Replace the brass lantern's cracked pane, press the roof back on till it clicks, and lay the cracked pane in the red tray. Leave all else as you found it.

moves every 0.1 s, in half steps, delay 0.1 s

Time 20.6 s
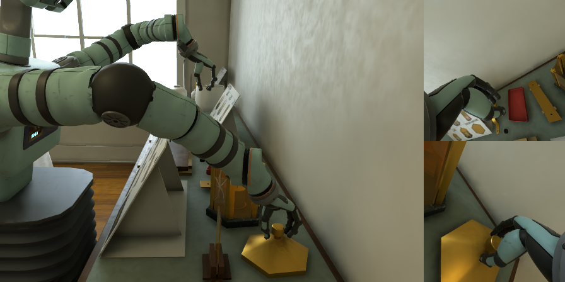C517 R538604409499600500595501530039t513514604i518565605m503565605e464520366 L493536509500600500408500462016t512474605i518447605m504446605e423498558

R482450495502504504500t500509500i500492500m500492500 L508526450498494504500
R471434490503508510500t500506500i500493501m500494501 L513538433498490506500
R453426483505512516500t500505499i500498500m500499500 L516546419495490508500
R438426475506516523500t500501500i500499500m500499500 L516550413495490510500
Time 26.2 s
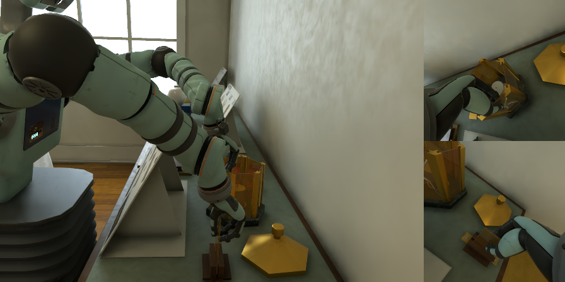C517 R503598398467592520594533503001t513532604i517545605m503547605e452506345 L507583448481597484425475438000t513467605i518454605m503454606e461516503

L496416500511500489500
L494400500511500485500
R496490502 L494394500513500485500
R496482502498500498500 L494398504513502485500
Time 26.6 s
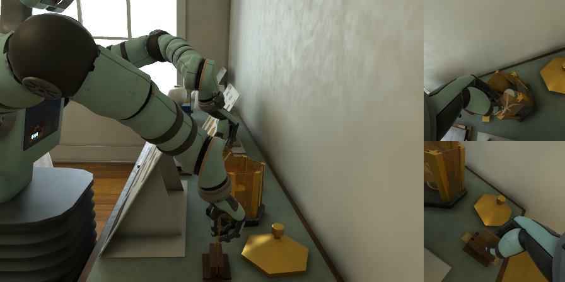C517 R503598398467592520594533503001t513532604i517545605m503547605e452506345 L507567447489599490424485437000t513466604i518454605m503454606e458504502

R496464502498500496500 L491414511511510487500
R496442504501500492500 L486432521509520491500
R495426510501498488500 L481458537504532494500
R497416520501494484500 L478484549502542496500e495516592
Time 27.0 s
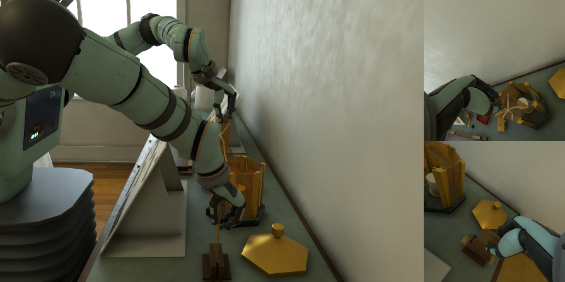C517 R503588398472594520596528503001t512532604i517545605m503546605e449502344 L505547451499600499416499446000t513466604i518454605m503454606e452493504

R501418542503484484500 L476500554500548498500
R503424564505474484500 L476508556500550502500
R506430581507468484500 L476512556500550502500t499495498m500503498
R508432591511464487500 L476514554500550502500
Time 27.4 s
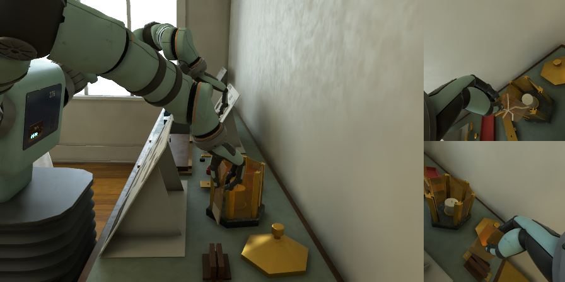C517 R504573406480596519597517515000t512532604i517545605m503546605e445496343 L501547461500600500403500475000t513466604i518454605m503454606e450498525

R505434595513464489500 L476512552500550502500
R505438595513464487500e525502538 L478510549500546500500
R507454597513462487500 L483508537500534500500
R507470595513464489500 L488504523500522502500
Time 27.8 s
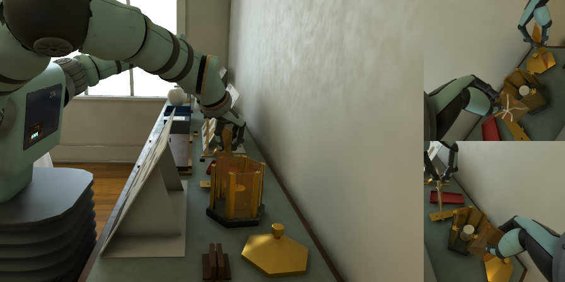C517 R506559427484596522590505542000t512532604i517545605m503546605e449495350 L496550472501600500401501513000t512466604i518454605m503454605e443507545

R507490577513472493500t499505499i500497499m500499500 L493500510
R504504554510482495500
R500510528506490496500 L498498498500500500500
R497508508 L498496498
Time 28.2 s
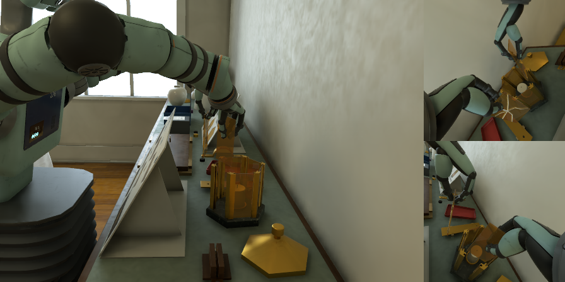C517 R508557446484595526578496562000t512533604i517545605m503547606e456501358 L495552476500600500403500523000t512466604i518454605m503454605e440509549

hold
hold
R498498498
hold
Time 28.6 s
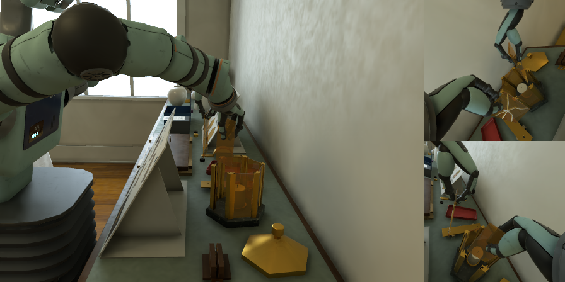C517 R508558446485595527578495562000t512533604i517545605m503547606e457503359 L495551476500600500403500523000t512466604i518454605m503454605e440509549

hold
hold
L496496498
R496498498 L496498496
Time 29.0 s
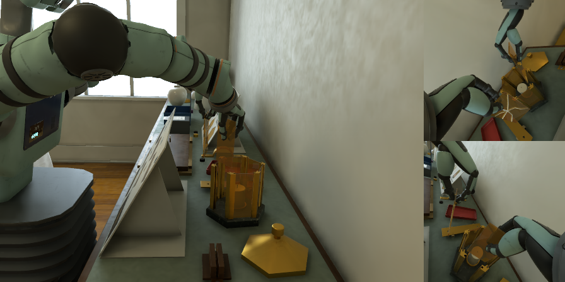C517 R508558446485595527578495562000t512533604i517545605m503547606e457503359 L495551476500600500403500523000t512466604i518454605m503454605e440509549

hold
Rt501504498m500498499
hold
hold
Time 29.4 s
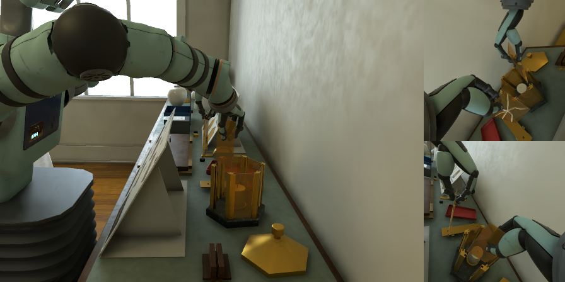C517 R508558446485595527578495562000t512533604i517545605m503547606e457503358 L495552475500600500403500523000t512466604i518454605m503454605e441509549

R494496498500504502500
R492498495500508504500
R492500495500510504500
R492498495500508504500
